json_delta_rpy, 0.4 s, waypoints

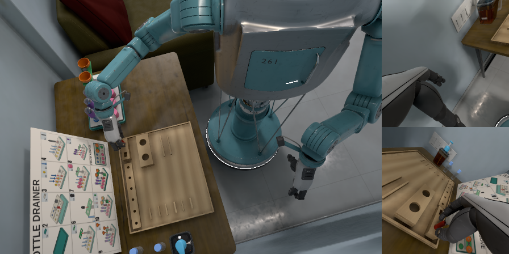R 253 -565 813, 0 -1 -100, 100 9 0, 18, tips 16 30 125, 24 63 125, 6 63 126. L 420 37 881, -28 0 -96, -96 0 28, 96, tips 15 12 123, 21 -106 124, 4 -106 125. Base. Camera 592 -231 1717, -39 -6 -92, 1 100 -7

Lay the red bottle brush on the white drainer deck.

{"right": {"position": {"x": 0.0, "y": 0.0, "z": 0.1}, "grip": 0.04, "thumb": {"thumb_x": -0.5, "thumb_y": 7.2, "thumb_z": 0.0}, "index": {"index_x": 0.0, "index_y": -7.8, "index_z": 0.0}, "middle": {"middle_x": 0.0, "middle_y": -7.9, "middle_z": 0.0}}, "left": {"position": {"x": 0.3, "y": 0.0, "z": -0.1}, "rotation": {"roll": -0.2, "pitch": 0.1, "yaw": 0.0}}, "base": {"forward": -0.3, "left": 0.6, "turn_left": 0.0}}
